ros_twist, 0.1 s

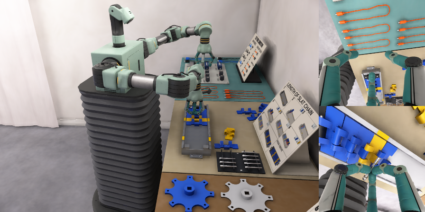R 423 39 78, 0 0 -100, 20 -98 0, 3, tips 0 -12 133, 6 5 133, -7 5 133. L 388 458 214, -1 0 -100, 83 55 0, 71, tips 0 44 146, 38 -22 146, -37 -21 146. Base. Camera 698 -1261 807, -31 84 -45, 94 33 -4

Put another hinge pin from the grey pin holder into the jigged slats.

right_twist: {linear: {x: -0.172, y: 0.211, z: -0.023}, angular: {x: 0.00, y: 0.00, z: 0.00}}
right_gripper: {position: 0.000}
right_thumb: {thumb_x: 0.000, thumb_y: 0.000, thumb_z: 0.000}
right_index: {index_x: 0.000, index_y: 0.000, index_z: 0.000}
right_middle: {middle_x: 0.000, middle_y: 0.000, middle_z: 0.000}
left_twist: {linear: {x: 0.000, y: 0.000, z: 0.000}, angular: {x: 0.00, y: 0.00, z: 0.00}}
left_gripper: {position: 0.072}
left_thumb: {thumb_x: 0.000, thumb_y: 0.000, thumb_z: 0.000}
left_index: {index_x: 0.000, index_y: 0.000, index_z: 0.000}
left_middle: {middle_x: 0.000, middle_y: 0.000, middle_z: 0.000}
cmd_vel: {linear: {x: 0.000, y: 0.000}, angular: {z: 0.00}}
